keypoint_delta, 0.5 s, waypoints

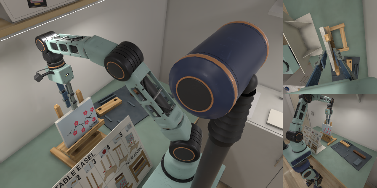R -281 699 726, 17 97 -14, -79 22 57, 28. Base. Camera 1003, 2 66 75, 100 -4 0

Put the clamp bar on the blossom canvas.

R481500612449490446465493463 B500500500
